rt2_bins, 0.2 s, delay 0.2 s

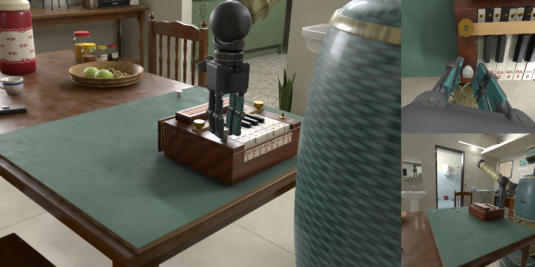R 462 -63 146, 0 0 -100, -32 -95 0, 31. Base. Camera -169 682 508, 64 -68 -36, -72 -70 3

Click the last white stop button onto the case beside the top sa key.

0 129 128 137 128 128 128 185 128 128 128
